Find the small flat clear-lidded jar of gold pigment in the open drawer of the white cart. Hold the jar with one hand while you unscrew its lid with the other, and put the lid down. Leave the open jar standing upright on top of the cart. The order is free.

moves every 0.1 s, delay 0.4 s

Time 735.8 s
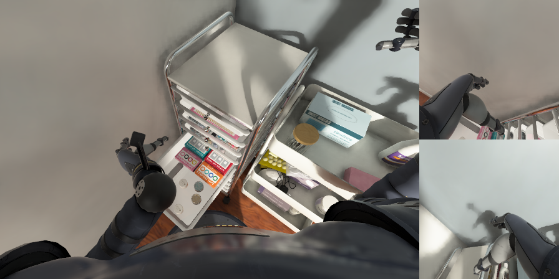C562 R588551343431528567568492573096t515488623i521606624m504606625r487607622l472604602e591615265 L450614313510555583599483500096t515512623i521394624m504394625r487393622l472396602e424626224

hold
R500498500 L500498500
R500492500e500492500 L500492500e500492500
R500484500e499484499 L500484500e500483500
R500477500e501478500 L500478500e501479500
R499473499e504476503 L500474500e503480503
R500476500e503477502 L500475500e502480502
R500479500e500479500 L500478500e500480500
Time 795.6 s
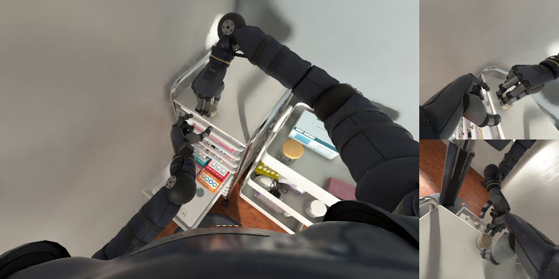C562 R497614344500600500440500420034t515521624i525570626m505570625r490543555l478542551e569580319 L488617331558531576580500440041t515492625i515416626m506456575r490460566l479461560e426626225

R500503500 Ll500501500
R500504500 Lt500492499i500510499m500500499r500500498l500500499
R500504500 L500501500t500499500i499500500m500500501r500500499l500501500
R500504500 Lt500501500i500497500
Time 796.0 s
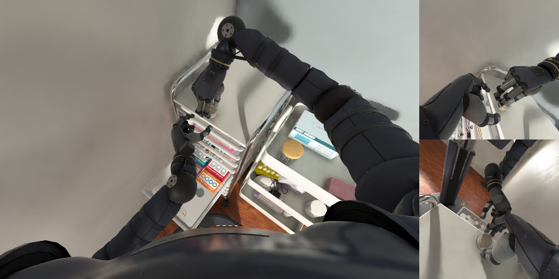C562 R497616344500600500440500420034t515521624i525570626m505570625r490543555l478542551e569581319 L488617332558531576580500440037t515489625i515419626m506456574r490460566l479460560e426626226

R500500500t503529491i497483495m501487495 L500499500t500503500r500500501
L500499500i500498500
R500500500 Ll500499500
hold
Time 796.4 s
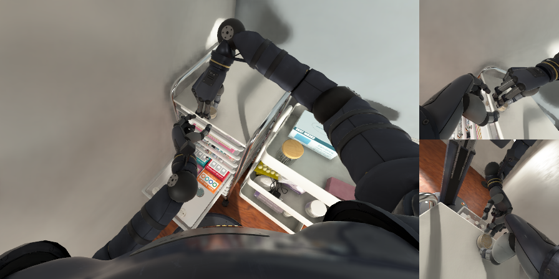C562 R497618344500600500440500420034t515521624i525570626m505570625r490543555l478542551e569581318 L488617332558531576580500440031t515485625i515422625m506456574r490460565l479461559e427626226

hold
hold
Rt502521495i498488497m500491497 L505502506
Rt501506499i499497499m500497499 L510505512
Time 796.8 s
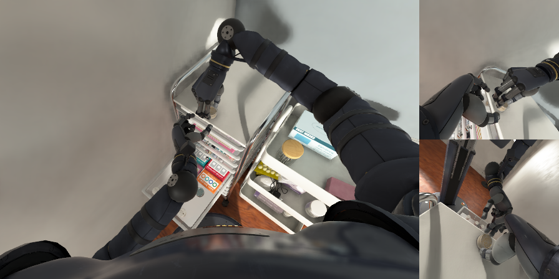C562 R497618344500600500440500420034t515521624i524570626m506570625r490543555l478542551e569581318 L488617332558531576580500440035t515487625i515419625m506456575r490460566l478461560e427626226

Rt500499500i500501500m500501500 L512506516
Rt500498500i500502500m500502500 L513506516
R501498500t500497500i500503500m500503500 L511505514
R501497500t500497500i500503500m500504500 L508504511
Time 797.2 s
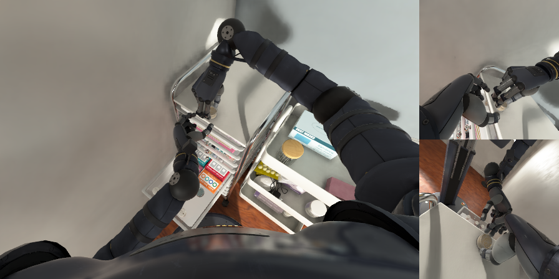C562 R497618344500600500440500420035t514520624i524570626m506570625r490543555l478542551e569581319 L490618334558531576580500440035t515487625i515419625m506456575r490460566l478461560e428627227

R501497500i500503500 L506503508
Rt500501500r500499502l500499501 L505503506
Rr500498506l501498505 L503502504
Rt500502500r500498504l501498504
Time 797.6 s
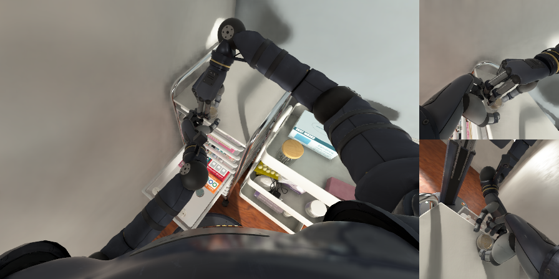C562 R497617344500600500440500420041t515517624i524573626m506573625r490543555l478542551e569581318 L495620340558531576580500440035t515487625i515419625m506456575r490460566l478461560e433627233

Ri499500500r500498506l501499506
Rt500501500r500499505 Lt500496500i500504500
Rr500500505l500500503 Lt500495500i500505500
Rr500500502 Li500505500
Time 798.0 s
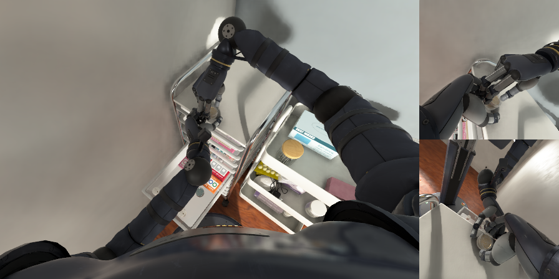C562 R498617344500600500440500420044t515517624i524575626m506575625r490542559l478540554e569581318 L497621343558531576580500440035t515487625i515419625m506456575r490460566l478461560e435627236

Rr500500501 Lt500496500i500505500
Lt500496500i500505500
Lt500496500i500505500
Lt500496500i500505500
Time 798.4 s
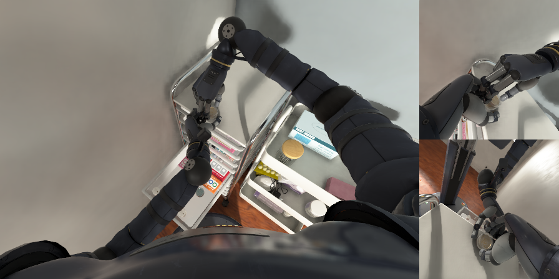C562 R498617344500600500440500420043t515518624i523576626m506575625r490540565l478539559e569581318 L497621343558531576580500440029t515484625i515423626m506456575r490460566l478461560e435627236

Lt499500500i500501500
Lt501484496i502516496m500500498r500500498l501500499
Lt503468490i504531489m500500497r500500497l501500497
Lt504458482i506540481m500500497r500500497
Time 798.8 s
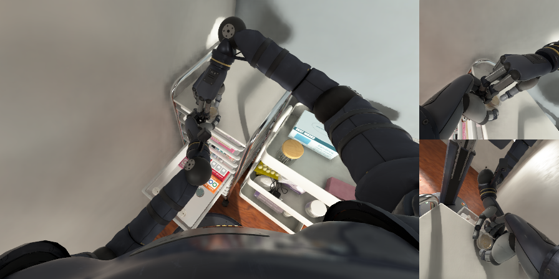C562 R498617344500600500440500420043t515518624i523576626m506575625r490540566l478539559e569581318 L497621343558531576580500440023t515480625i515427626m506456575r490460566l478461560e435627236

Rl501500501 Lm500500497r500500497l501500497
Lt504458482i507540481m500500497r500500497
Li506541481m500500497r500500497l500500498
Lt505459482m500500497r500500497l500500498
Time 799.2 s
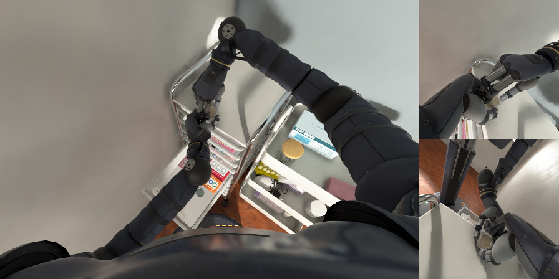C562 R497617344500600500440500420043t515518624i523576626m506575625r490540566l478539559e569581318 L497621343558531576580500440019t515477624i515430625m506456572r490460564l479461558e435627236

hold
Lm500500497r500499497l500499498
hold
R500500500 Lm501500497l500499498
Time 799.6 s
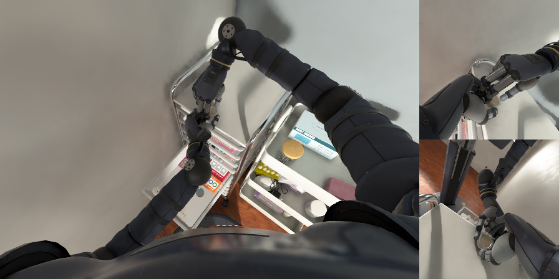C562 R497617344500600500440500420043t515518624i523576626m506575625r490540566l479539560e569581318 L497621343558531576580500440018t515476624i516430625m506456568r490460560l479460555e435627236

Lm500499498r499499499
hold
R500500500500502500500
R499500500500508500500 Li506541481m500499499r500499499l500499499
R499500500500514500500
R500500500500518500500
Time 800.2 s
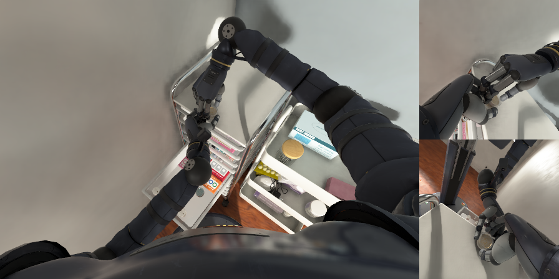C562 R498617344500600500440500420043t515518624i523576626m506575625r490540566l479539560e569581318 L497621343558531576580500440019t515476624i516430625m506456564r490459557l479459552e435627236

R500500500500517500500
R500500500500510500500
hold
R499500500500501500500
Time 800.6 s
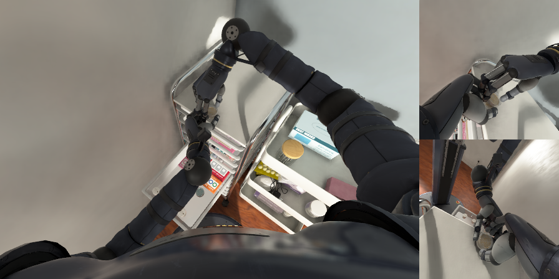C562 R497617344500600500431500427043t515518624i523576626m506575625r490540566l479539560e572582317 L497621343558531576580500440019t515476624i516430625m506455563r490458556l478458551e436627236

Rt500504500i500495500m500496500
Rt500505500m500495500
Rt500501500i500494500m500495500
Rt500501500i500498500m500499500
